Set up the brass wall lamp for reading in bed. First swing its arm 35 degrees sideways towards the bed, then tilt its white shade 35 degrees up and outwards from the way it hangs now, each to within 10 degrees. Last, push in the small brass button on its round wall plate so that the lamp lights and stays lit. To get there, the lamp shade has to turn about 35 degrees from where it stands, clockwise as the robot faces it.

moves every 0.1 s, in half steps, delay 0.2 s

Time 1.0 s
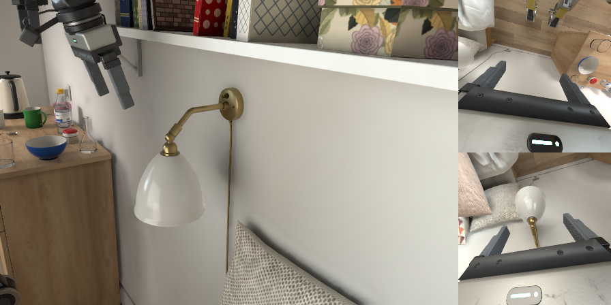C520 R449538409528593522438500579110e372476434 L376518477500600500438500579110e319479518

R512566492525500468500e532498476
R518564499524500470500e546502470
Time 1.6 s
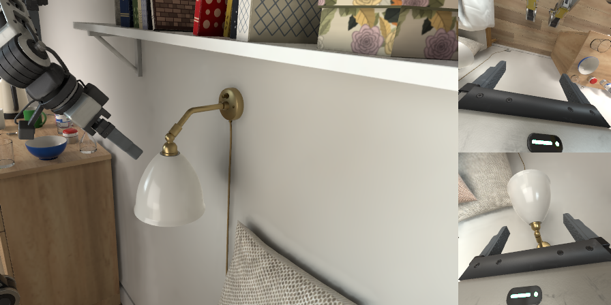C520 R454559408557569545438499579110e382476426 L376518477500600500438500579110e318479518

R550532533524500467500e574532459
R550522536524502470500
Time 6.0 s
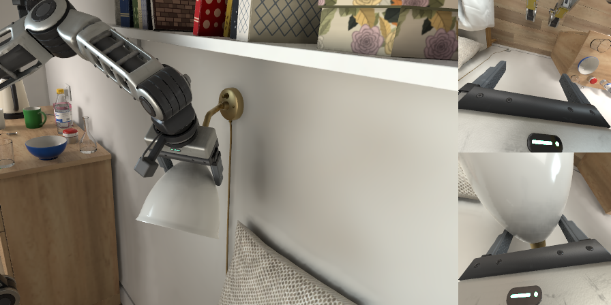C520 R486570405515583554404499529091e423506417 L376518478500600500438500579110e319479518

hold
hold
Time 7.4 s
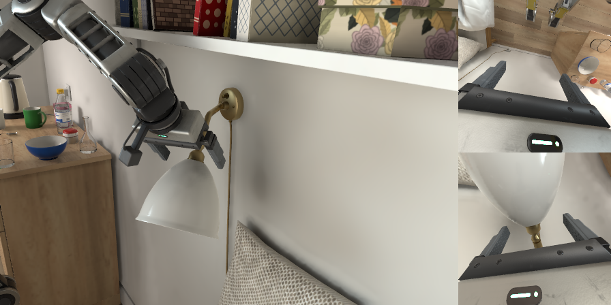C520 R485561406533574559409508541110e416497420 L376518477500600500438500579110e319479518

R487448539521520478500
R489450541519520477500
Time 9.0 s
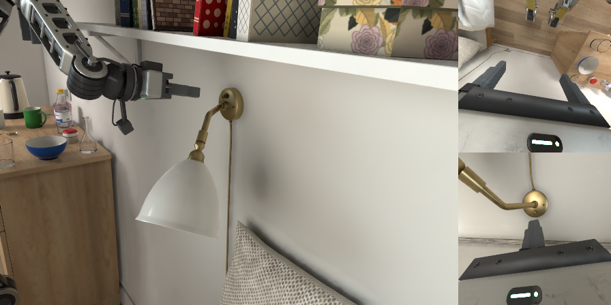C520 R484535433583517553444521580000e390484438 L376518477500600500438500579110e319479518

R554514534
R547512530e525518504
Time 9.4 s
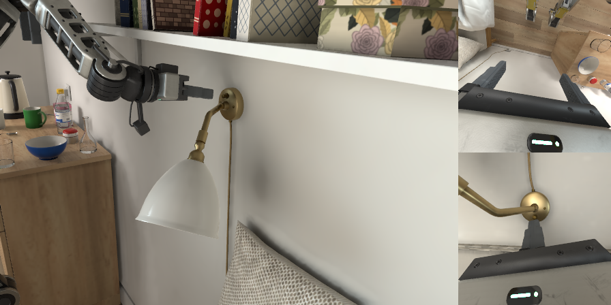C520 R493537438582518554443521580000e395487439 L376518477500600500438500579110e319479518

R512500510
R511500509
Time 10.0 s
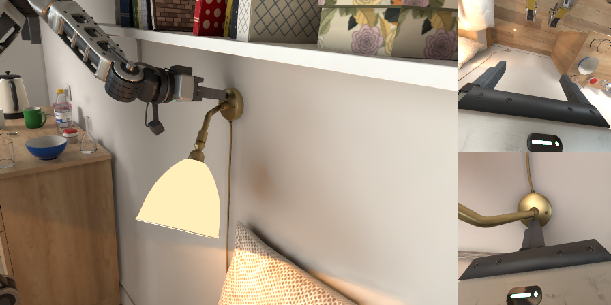C520 R498537442582518554443520580000e398489440 L376518477500600500438500579110e319479518

R461492476500500500540
R432486462500500500540
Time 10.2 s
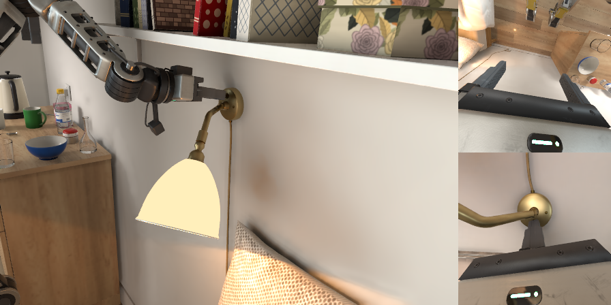C520 R498537442582518554443520580000e398489440 L376518477500600500438500579110e319479518

R414482455500500500540
R408480454500500500540
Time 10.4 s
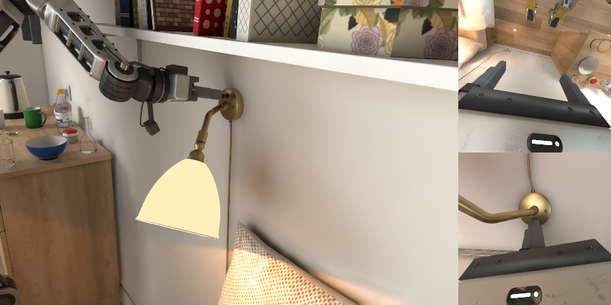C520 R494537440582518554443520580000e396488439 L376518478500600500438500579110e319479518

R409482459500500500540e443466482
R420486468500500500540
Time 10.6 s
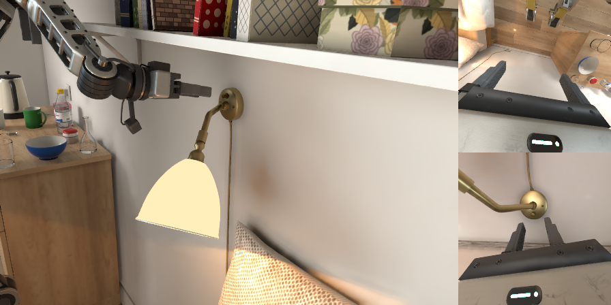C520 R485535435583518554444520580040e390484438 L376518477500600500438500579110e319479518

R436490478
R464494490
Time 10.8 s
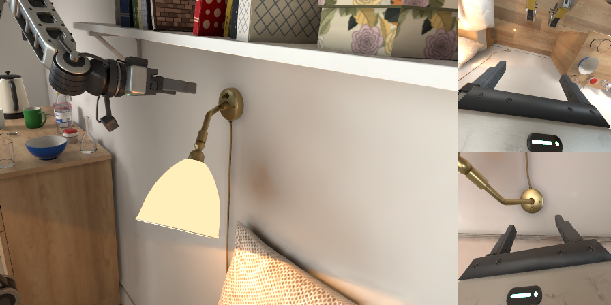C520 R475533431583518553444520580080e384480437 L376518477500600500438500579110e319479518

hold
R500500500
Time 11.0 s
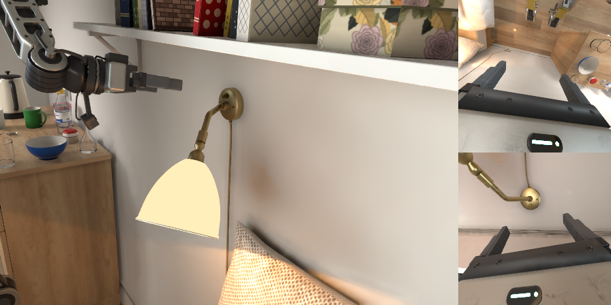C520 R468532428583517553444521580109e379478436 L376518477500600500438500579110e319479518

hold
hold
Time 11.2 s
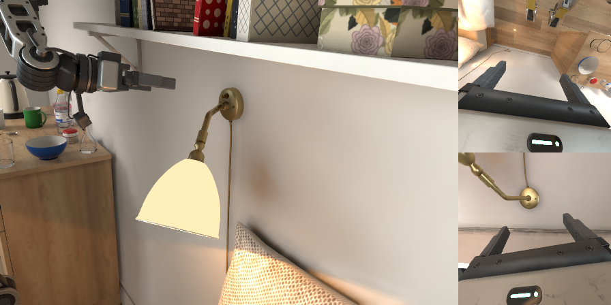C520 R466531428583518553444521580109e378478436 L376518477500600500438500579110e319479518

hold
hold
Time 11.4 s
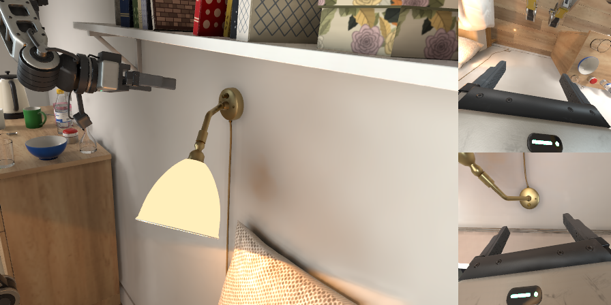C520 R467531428583518554444520580109e378478436 L376518477500600500438500579110e319479518

hold
hold
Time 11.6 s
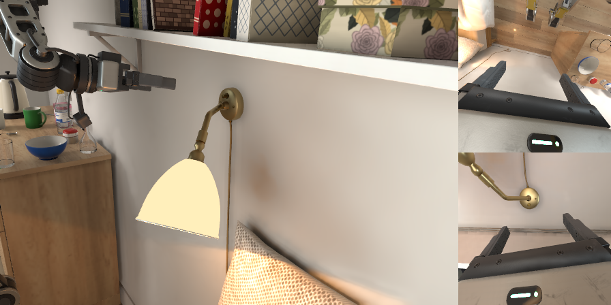C520 R467531428583518554444521580109e378478436 L376518477500600500438500579110e319479518

hold
hold
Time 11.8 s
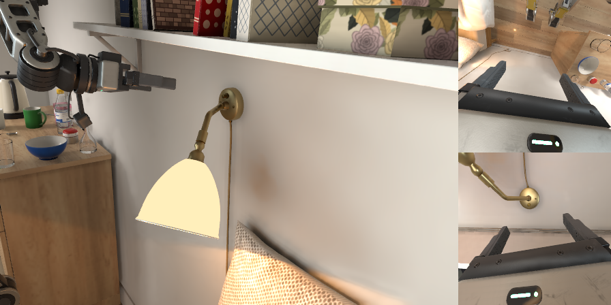C520 R467531428583518554444521580109e378478436 L376518477500600500438500579110e319479518

hold
hold
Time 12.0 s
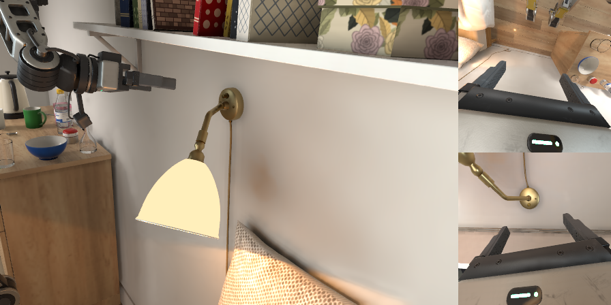C520 R467531428583518554444521580109e378478436 L376518477500600500438500579110e319479518

done
